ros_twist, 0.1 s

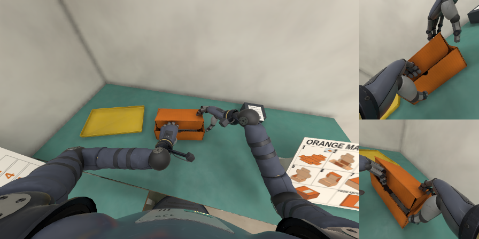R 512 -86 134, 3 41 -91, 84 48 25, 83, tips 15 -1 124, 21 96 125, 3 99 125, -13 96 122, -27 93 108. L 436 57 103, 41 -2 -91, -91 8 -41, 54, tips 15 -12 124, 21 -82 126, 4 -80 126, -12 -82 122, -27 -84 109. Base. Head 5 52. Camera 125 6 630, 62 5 -78, 8 -100 0

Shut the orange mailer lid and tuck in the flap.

right_twist: {linear: {x: -0.035, y: 0.001, z: -0.017}, angular: {x: 0.01, y: -0.03, z: -0.02}}
right_gripper: {position: 0.071}
right_thumb: {thumb_x: 0.000, thumb_y: 0.000, thumb_z: 0.000}
right_index: {index_x: 0.000, index_y: 0.000, index_z: 0.000}
right_middle: {middle_x: -0.006, middle_y: -0.016, middle_z: -0.004}
right_ring: {ring_x: 0.000, ring_y: 0.000, ring_z: 0.000}
right_little: {little_x: 0.000, little_y: 0.000, little_z: 0.000}
left_twist: {linear: {x: -0.029, y: 0.009, z: 0.014}, angular: {x: 0.00, y: 0.03, z: -0.02}}
left_gripper: {position: 0.057}
left_thumb: {thumb_x: 0.000, thumb_y: 0.000, thumb_z: 0.000}
left_index: {index_x: 0.000, index_y: 0.000, index_z: 0.000}
left_middle: {middle_x: 0.000, middle_y: 0.000, middle_z: 0.000}
left_ring: {ring_x: 0.000, ring_y: 0.000, ring_z: 0.000}
left_little: {little_x: -0.001, little_y: -0.011, little_z: 0.001}
cmd_vel: {linear: {x: 0.000, y: 0.000}, angular: {z: 0.00}}
head: {pan: 0.00, tilt: 0.00}
